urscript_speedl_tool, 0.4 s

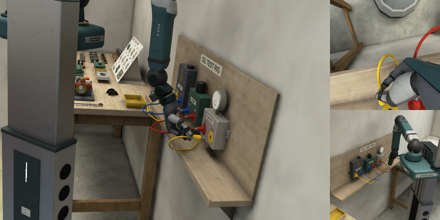R 150 494 1201, 77 32 -56, -11 92 38, 0, tips 15 37 124, 16 56 126, 7 45 63. Base. Camera 584, 4 32 95, 99 -13 0

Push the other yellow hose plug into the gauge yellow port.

speedl(in_tool([-0.019, 0.010, -0.005, -0.01, -0.15, -0.19]), a=5)
rq_move(255)
set_thumb([0.000, 0.000, 0.000])
set_index([0.000, 0.000, 0.000])
set_middle([0.000, 0.000, 0.000])
set_base([0.000, 0.000, 0.000])
